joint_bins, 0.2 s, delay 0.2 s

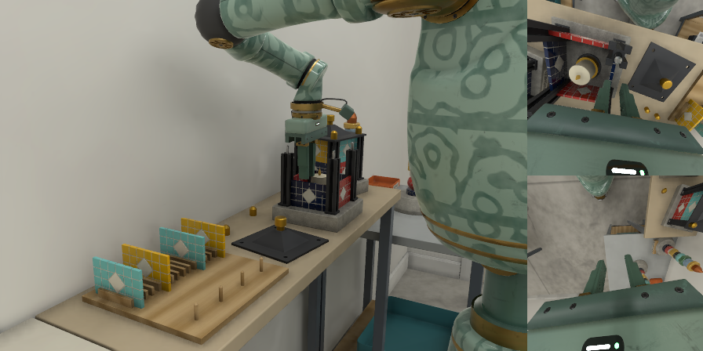R joints 106 74 -83 119 -125 131 -129, 361 -348 371, 1 0 -100, 78 62 1, 34. L joints 86 21 -107 91 -120 82 -105, 448 76 121, -1 -2 -100, -46 89 -2, 18. Torso joints 451. Base. Camera -383 701 379, 82 -51 -25, -53 -85 0

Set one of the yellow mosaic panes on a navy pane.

128 129 128 128 128 128 128 80 131 153 121 143 125 124 121 41 128 128 128 128
